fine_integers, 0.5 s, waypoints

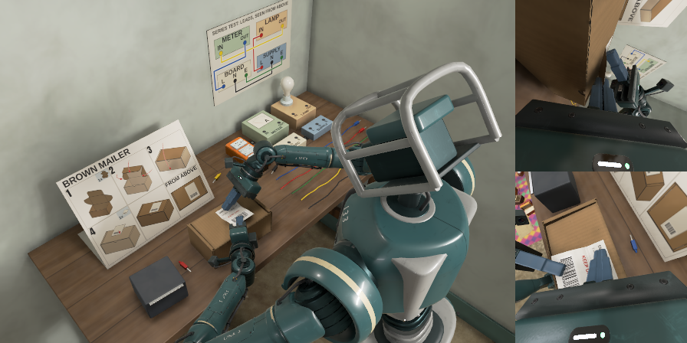R 543 13 109, 20 64 -74, 96 -29 0, 0. L 468 31 110, 71 -68 -18, 22 -3 98, 0. Base. Camera -137 601 1072, 50 -54 -68, -74 -67 -2
54323,1288,10888,-20792,-15413,-8034,0,46847,3084,11011,15834,8023,4937,28,0,0,0

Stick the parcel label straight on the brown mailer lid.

54370,1211,10396,-20962,-15348,-7966,21,46830,3077,11111,15844,8109,5007,1328,2,-10,-1
